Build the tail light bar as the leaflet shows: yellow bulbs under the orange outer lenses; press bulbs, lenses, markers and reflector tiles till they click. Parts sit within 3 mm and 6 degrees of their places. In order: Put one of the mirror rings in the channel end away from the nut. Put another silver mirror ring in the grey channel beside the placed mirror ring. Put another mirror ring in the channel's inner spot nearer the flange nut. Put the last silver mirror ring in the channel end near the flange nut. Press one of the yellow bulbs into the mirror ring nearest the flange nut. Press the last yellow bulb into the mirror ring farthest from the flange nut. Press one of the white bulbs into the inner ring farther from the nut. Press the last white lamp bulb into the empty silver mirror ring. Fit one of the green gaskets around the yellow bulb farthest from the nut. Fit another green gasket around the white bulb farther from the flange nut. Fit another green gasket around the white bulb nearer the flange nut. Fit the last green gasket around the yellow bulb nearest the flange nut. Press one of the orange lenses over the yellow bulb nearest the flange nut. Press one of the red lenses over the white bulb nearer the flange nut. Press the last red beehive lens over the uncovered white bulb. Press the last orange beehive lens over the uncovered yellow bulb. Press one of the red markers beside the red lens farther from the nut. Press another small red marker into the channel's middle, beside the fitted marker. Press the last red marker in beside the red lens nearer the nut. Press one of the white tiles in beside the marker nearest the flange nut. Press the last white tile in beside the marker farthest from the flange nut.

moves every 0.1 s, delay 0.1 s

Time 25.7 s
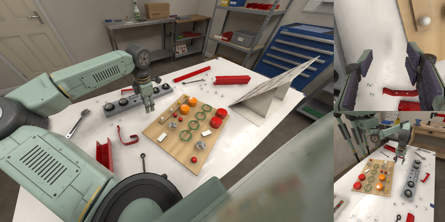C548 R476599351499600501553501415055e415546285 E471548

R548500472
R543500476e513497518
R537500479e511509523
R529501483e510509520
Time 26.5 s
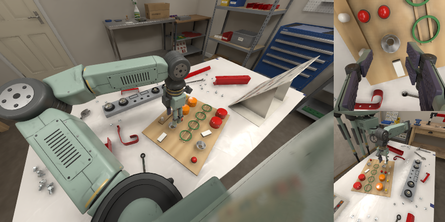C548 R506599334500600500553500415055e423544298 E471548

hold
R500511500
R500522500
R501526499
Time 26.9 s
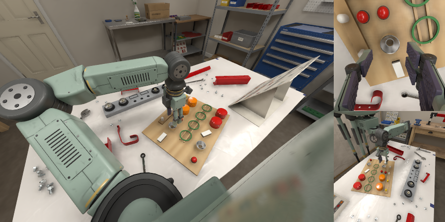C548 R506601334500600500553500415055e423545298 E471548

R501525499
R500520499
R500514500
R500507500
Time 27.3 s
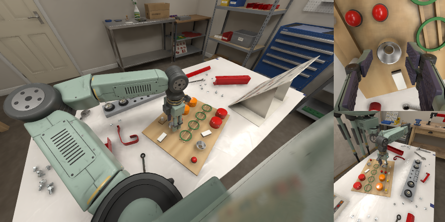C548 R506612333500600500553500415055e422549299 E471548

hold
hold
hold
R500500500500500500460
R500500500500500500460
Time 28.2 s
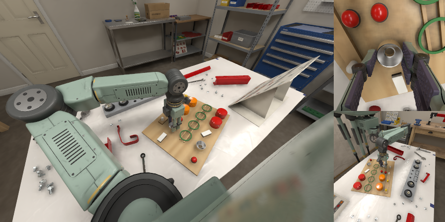C548 R506613333500600500553500415041e422550300 E471548

R500500500500500500490
R500500500500500500490
R500494500
R500483500
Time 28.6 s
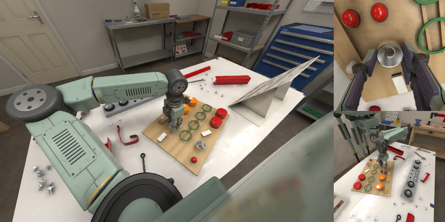C548 R506613333500600500553500415041e422550300 E471548

R499472503
R497463508
R493465519
R488475532
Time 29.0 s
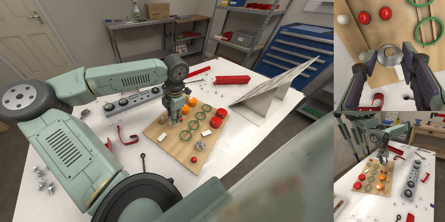C548 R505600336500600500553500415041e423545298 E471548

R484488542
R483496547
R483500548
R482501547
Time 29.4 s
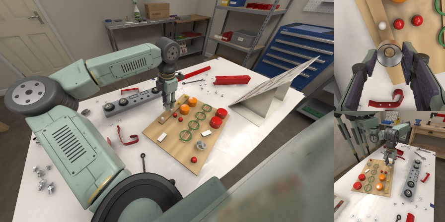C548 R498595354501600499553499415041e426545301 E471548

R482501547
R482501549
R483501548
R482501549
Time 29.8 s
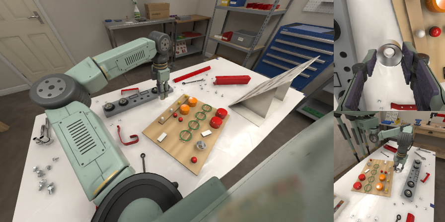C548 R490595375500600499553499415041e430547308 E471548

R483501547
R483501548
R484504544
R486509538
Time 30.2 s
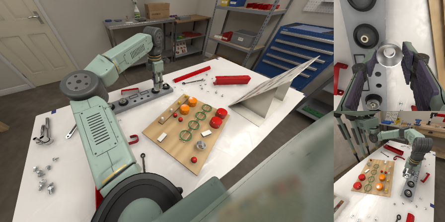C548 R483595396501600499553499415041e440550317 E471548

R489513529501500501500
R494517517
R498514507
R500507502
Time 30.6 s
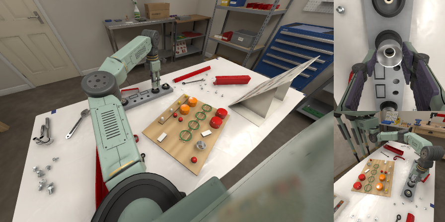C548 R479601406500600499553499415041e448554323 E471548

hold
hold
R500502500
R500504500
R500505500
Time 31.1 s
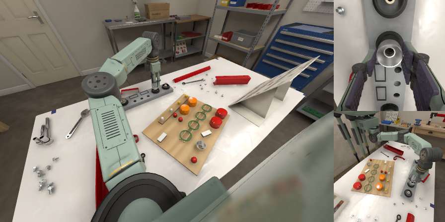C548 R479602406500600500553500415041e448555323 E471548

R500504500
R500504500
R500505500
R500505500
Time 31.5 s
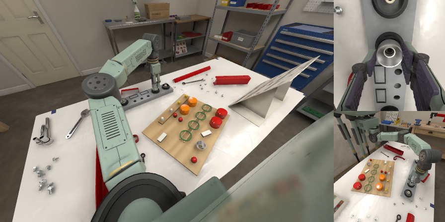C548 R479604406500600500553500415041e447555323 E471548

R500506500
hold
hold
hold
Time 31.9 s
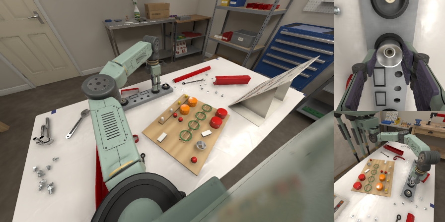C548 R479606406500600500553500415041e447556323 E471548

R500503500
R500506500
R500506500
R500505500
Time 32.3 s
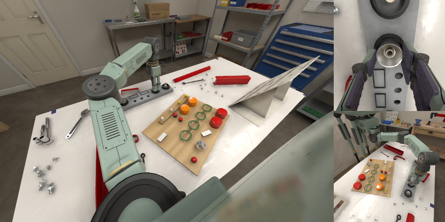C548 R479608406500600500553500415041e447557323 E471548

R500504499
R500503500
R500502500
hold
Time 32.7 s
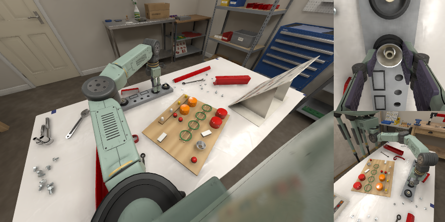C548 R479609406500600500553500415041e446558323 E471548

hold
R500502500500500500514
hold
hold
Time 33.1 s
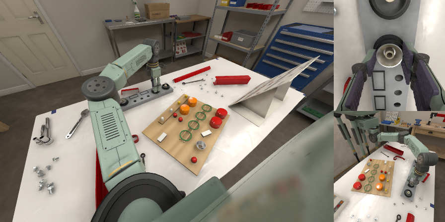C548 R479609406500600500553500415043e446558323 E471548

hold
hold
hold
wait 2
R500488499
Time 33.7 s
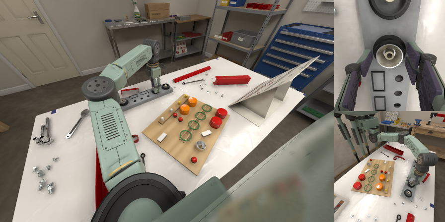C548 R479609406500600500553500415055e446558323 E471548

R502477496
R510475484
R517481470
R523489460
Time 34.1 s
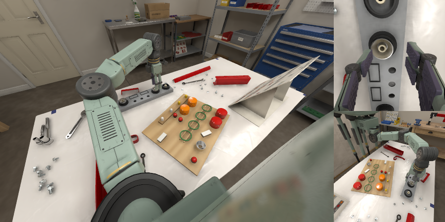C548 R482601401500600500553500415055e445554321 E471548

R526496456
R527500454
R526500455
R527500453
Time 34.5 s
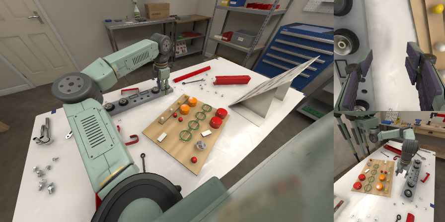C548 R493599382499600501553501415055e436550314 E471548

R527500454e491497491
R527500454e494498494
R528500453
R527500454
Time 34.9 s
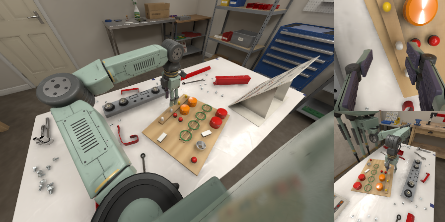C548 R505599362499600501553501415055e432548309 E471548

R527500455
R527500454
R527500454
R528500453e508495505
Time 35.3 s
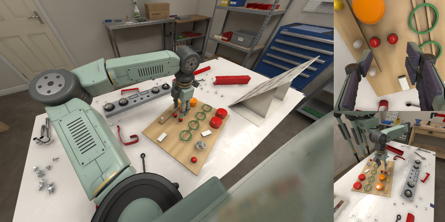C548 R516599342499600501553501415055e433545308 E471548

R527500454e511507513
R527500454e514507515
R526500455e518497512
R524500459e519490510
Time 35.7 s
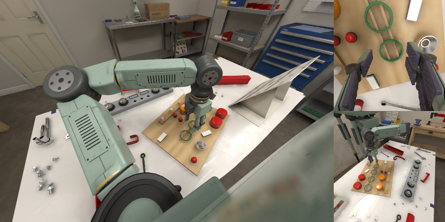C548 R528599322500600500553501415055e437544312 E471548

R521500465e518498513
R516501473e517510516
R512501480e514509513
R507500490
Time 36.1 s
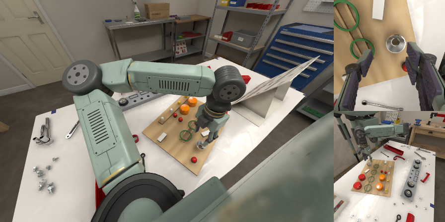C548 R536599308500600500553500415055e446543318 E471548

hold
R500500500
hold
R500502500
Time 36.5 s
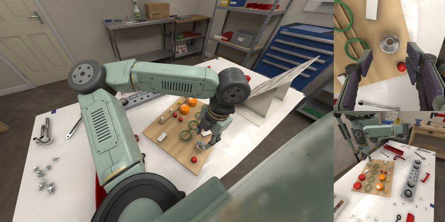C548 R537599307500600500553500415055e448544319 E471548

R500511500
R500522499
R500526499
R500524499
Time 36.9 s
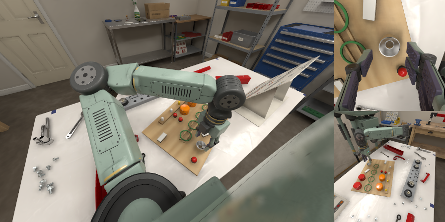C548 R537606306500600499553500415055e448545320 E471548

R500519499
R500513500
R500507500
hold
